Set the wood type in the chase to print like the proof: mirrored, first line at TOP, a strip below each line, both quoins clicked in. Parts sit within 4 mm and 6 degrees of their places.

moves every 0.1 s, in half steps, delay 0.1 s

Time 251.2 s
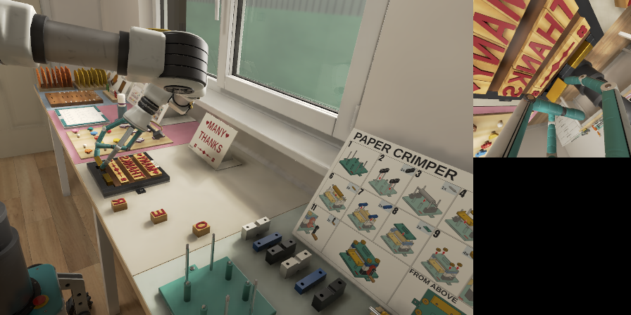C527 R411617455444578472443439445067t500553654i529517699m471516699e476528396

R498500496
R497500493497500500500
R498504496489500505500
R500508503479500512500
R503514507471500516500
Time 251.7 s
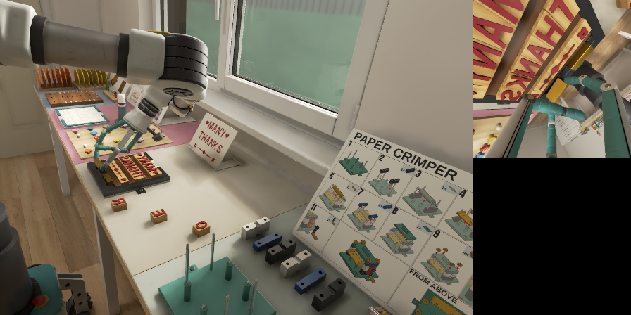C527 R411618454443576469444437447067t500553654i529516699m470516699e475530398

R501514508468500517500
R500512507477500511500
R496508505486500505500
R496508502
R497510500497500498500
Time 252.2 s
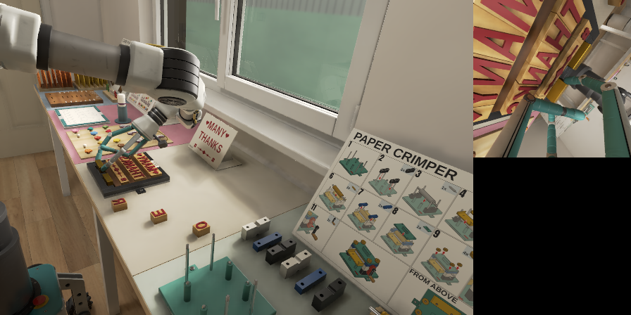C527 R411620455436564457450423459067t500553654i529516699m470516699e471537405

R499508502
hold
hold
hold
Ri510506500m493504500
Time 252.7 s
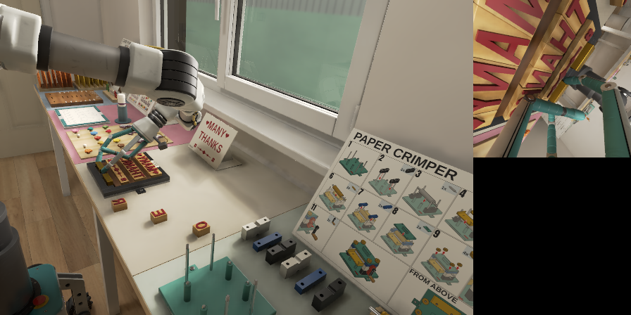C527 R411622455437564456449424460067t500553654i529516699m470516699e470537406

Ri515509499m489506500
Ri516509499m487507500
Ri504502500m497502500
Ri494497501m504499500
Ri491495501m506498500
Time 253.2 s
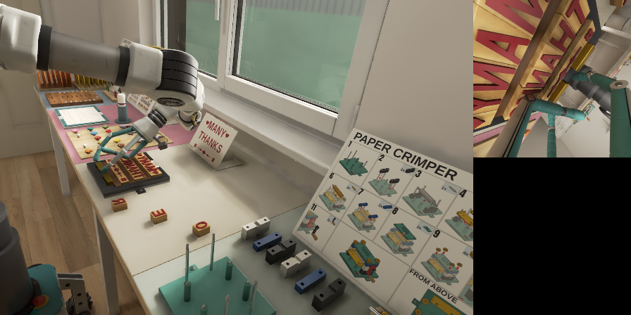C527 R411622455437564456449424460086t500553654i543525698m460522699e470537406

hold
hold
hold
R497482500
R497464500
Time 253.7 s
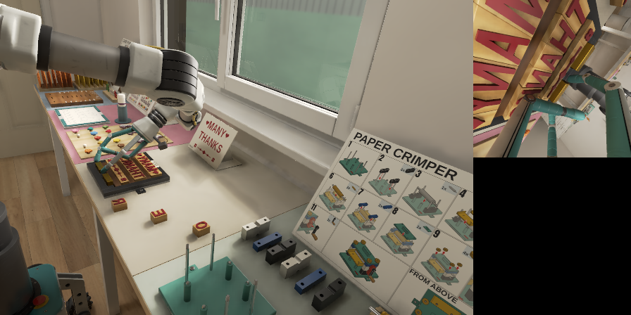C527 R411621455437564456449423460077t500553654i535520699m465520699e470537406

R497454500
R498456499
R498470499
hold
hold
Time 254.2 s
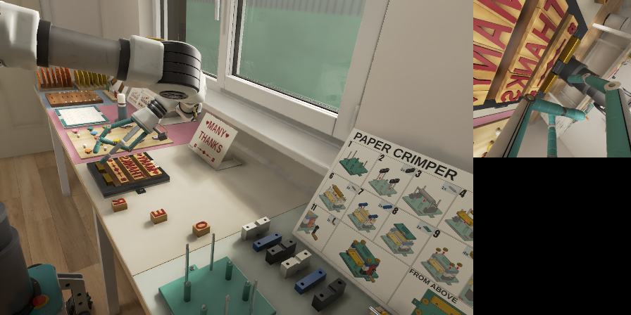C527 R411614455437565456449424460077t500553654i535520699m465520699e472533405

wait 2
R497492500
R497480500e496492495
R497464500e491484491
R497452500e488472489
R496442499501500498500e488466489
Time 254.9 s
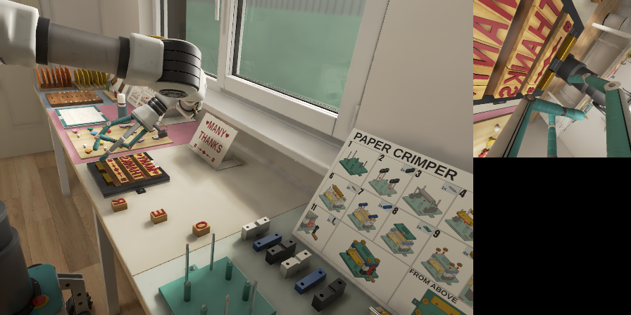C527 R411610455437564456449424460077t500553654i535520699m465520699e471530404

R497436500e490460490
R497436500e491458491
R498446499e491460496
R497450500e490460497
R497450500e490458497
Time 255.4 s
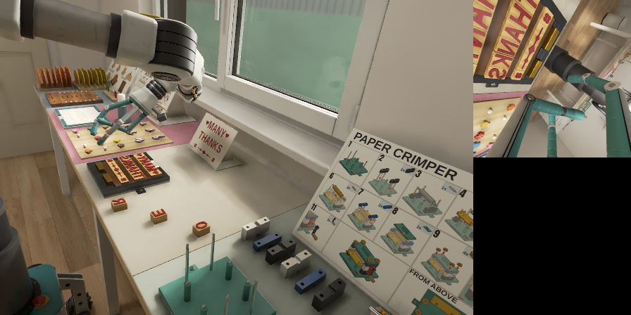C527 R411597455437565457449424460077t500553654i535520699m465520699e469520402

R497444500e491456499
R497448500e492458497
R497448500e494460498
R497452500e494462498
R497450500e494462498
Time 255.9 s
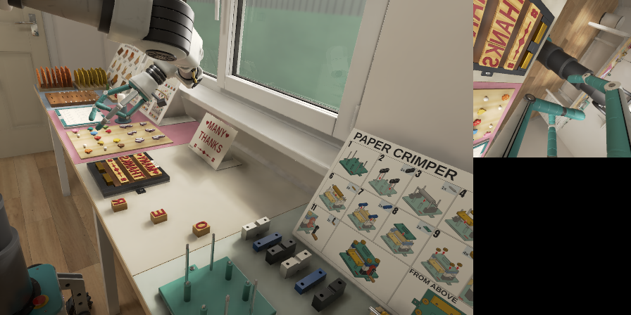C527 R411586455437565457449424460077t500553654i535520699m465520699e467511401

R497448500499500502500e494460498
R497448500e494460498
R497448500e495460496
R497450500e495462496
R497454500e495464496
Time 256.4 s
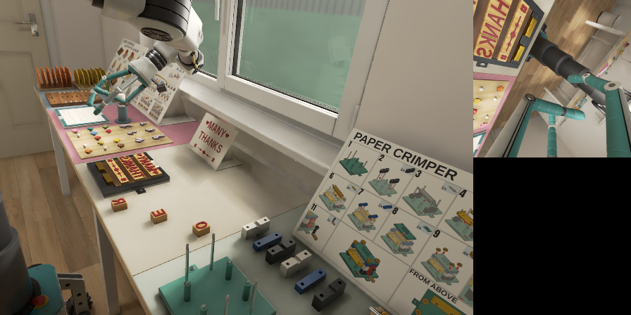C527 R411574455437564457450423460077t500553654i535520699m465520699e466502401

R497464500e494470498
R496478499e495486496
hold
R497496500
hold
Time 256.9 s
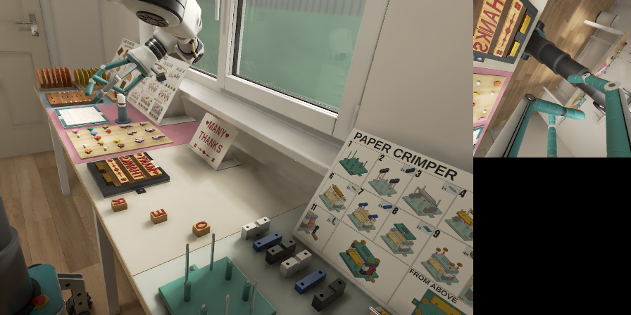C527 R411569455437564457450423460077t500553654i535520699m465520699e465499400

hold
hold
R496512499506500492500
R492530497513500482500
R490554493519500470500
R487572491526502460500
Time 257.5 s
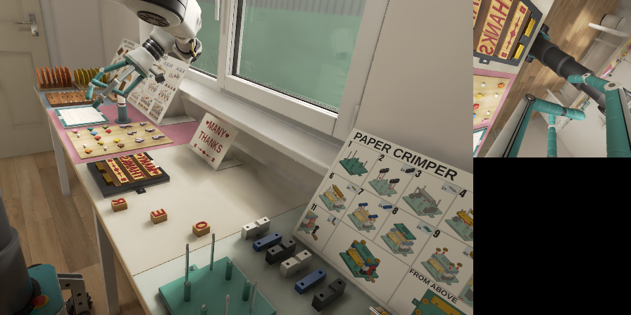C527 R411574454443572461443431456077t500553654i535520699m465520699e466498398

R486586492531502453500
R484594491533502450500
R483598490535500449500
R483598490535500449500
R481594492533500450500
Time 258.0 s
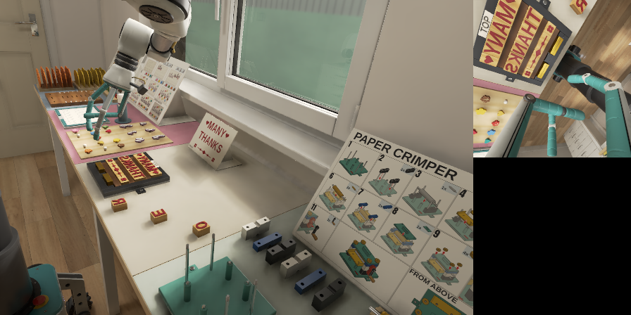C527 R410597454475595482424469443077t500553654i535520699m465520699e468496394

R483586493532500456500
R485568494526500464500
R491550496519500474500
R494526498511500485500
R497510500
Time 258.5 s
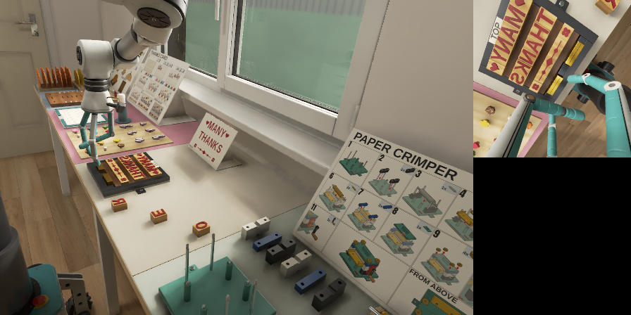C527 R409612454499600500419499441077t500553654i535520699m465520699e466499398

hold
hold
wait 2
Ri487493501m513492501
hold
Ri487492501m513492501
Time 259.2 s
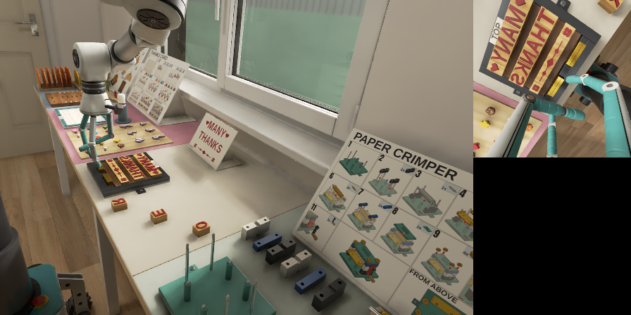C527 R410613454500600500419500441062t500553654i526515700m474515700e466499398

Ri488493499m512493499
hold
Rm506497499
Ri498499500
hold
hold
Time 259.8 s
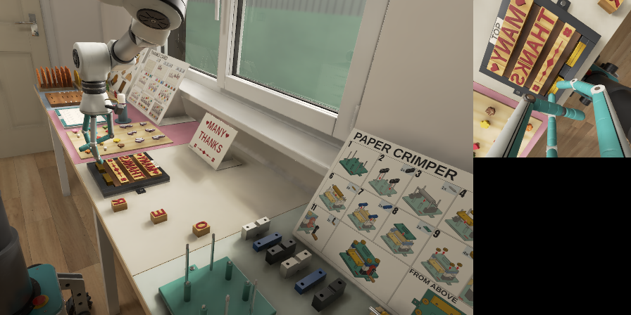C527 R410613454500600500419500441044t500553654i514508699m486508699e466499398

R496510499
R496520499
R497524498
R498520499
R497518500
R497520500
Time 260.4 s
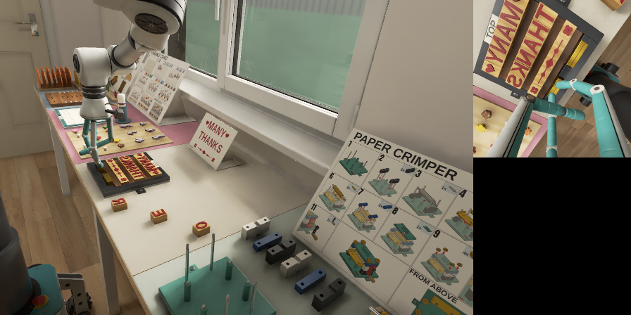C527 R409616453500600500419500441043t500553654i514508699m487507699e465502398

Ri498500502m500501502
Ri497501503m499502503
Ri495502503m498503504
R500516500i494502503m498504504
R500508500i493503503m497505504
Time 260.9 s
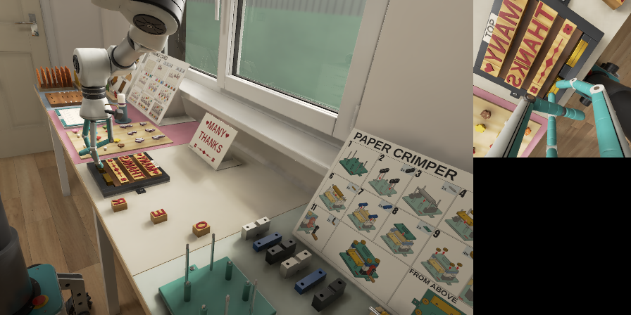C527 R409616453500600500419500441043t500553654i514507700m487507700e465502398

R500498500
R498490499
R496484499i502499497m501499497
R494484501i508499497m498499497
R497488500i505499497m501497496
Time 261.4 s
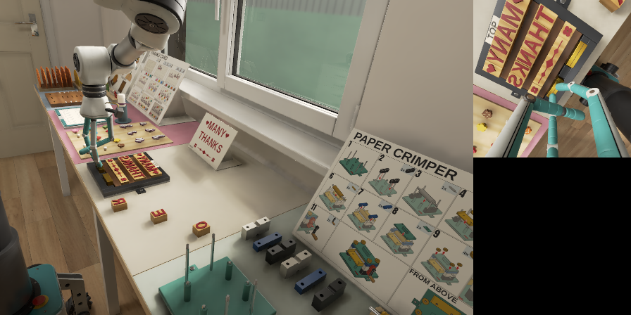C527 R409614453500600500419500441042t500553654i511508700m486509701e465500398

Ri501500500m500499499e502492501
Ri498500500m501500500
hold
R500498497
R509496484
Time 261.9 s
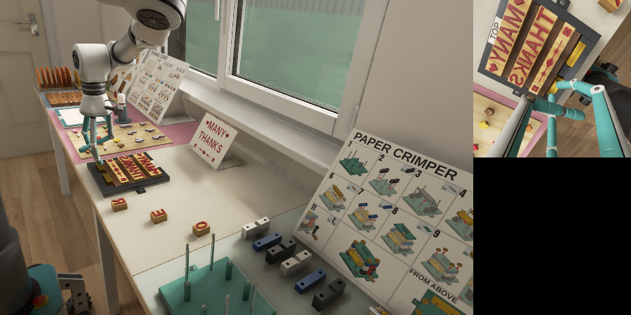C527 R409613453500600500419500441044t500553654i514508699m486508699e466499398

R522496466
R538496444
R549498432
R548504431e525480424
R539510442
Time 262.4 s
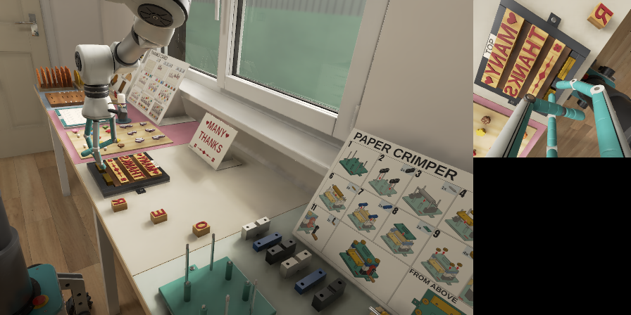C527 R417613444500600500419500441044t500553654i514508699m486508699e471496385

R523516465
R509520484
R500522497
R497520500
Ri499500502m501500502
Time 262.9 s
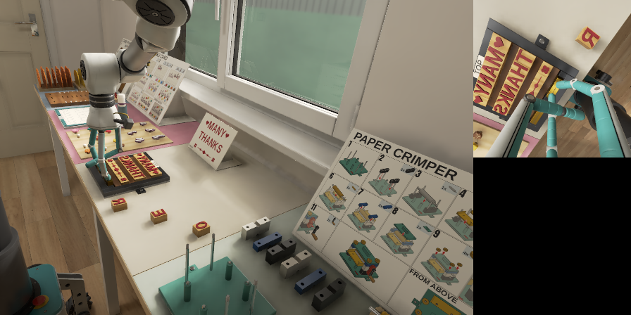C527 R421616437500600500419500441044t500553654i514508698m487507698e471497381

R500518500m500501503
Ri496501503m500501504
R502516501i494501503m499502504
R500506500i493501503
R500498500i492501502m498503503
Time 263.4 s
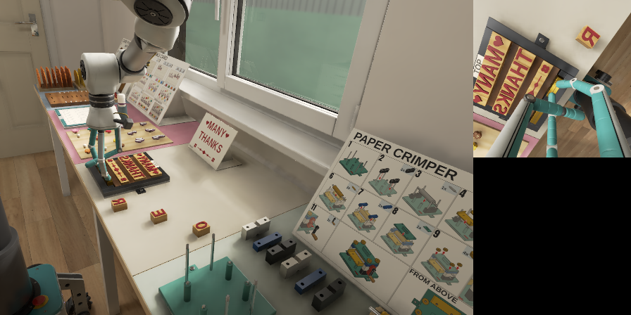C527 R421616437500600500420500441043t500553654i514508700m487507700e471496381

R500490500
R497484500i502501497m499500497
R496482499i508501497m496501497
Ri505499498m500499497
R497494500
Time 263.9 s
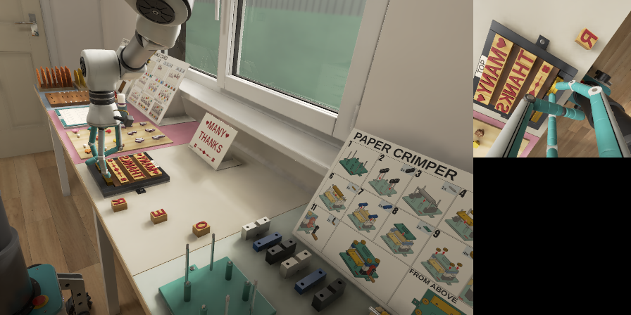C527 R421613437500600500420500441046t500553654i515509699m484509699e472495380

Rm503499500
hold
R497494500t500472527i497499500m503498500
R497476500t500442541i502502500m498501500
R500452500t500435536i508505500m492504500e507468493
R507424497t500451517i513507500m487507500e514448481
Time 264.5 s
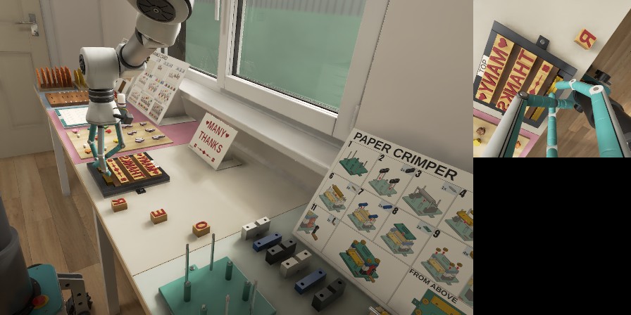C527 R421611437500600500419500441015t500510690i514508699m486508699e472493380

R515406493t500467505i515508500m485508500e515434472
R527392487t500476502i515509500m485509500
R538390481t500480500i515509500m485509500
R538408481t500482500i515509500m485509500
R529432487t500483500i515509500m485509500
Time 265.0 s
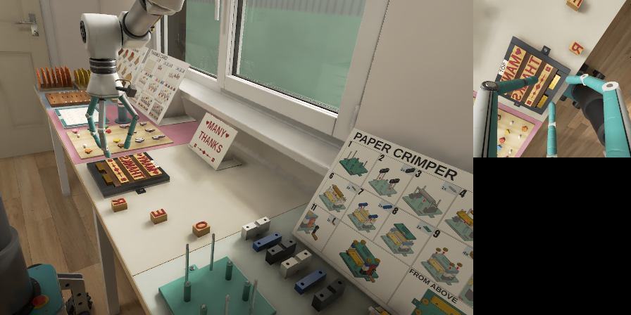C527 R427590435500600501419501441073t500457699i537521699m463521699e476478370

R515460493t500486500i513507500m487507500
hold
Rm496502500
hold
hold
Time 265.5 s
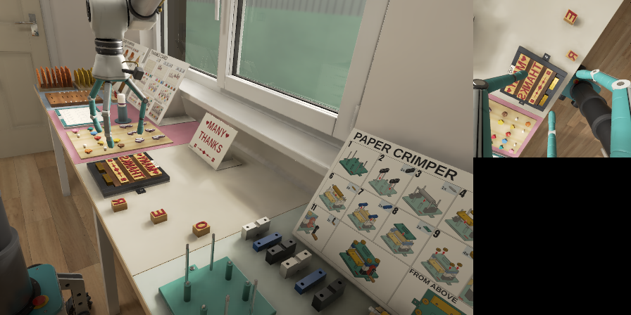C527 R430583433500600500419500441107t500440699i552530699m448530699e476475367

hold
hold
hold
hold
hold
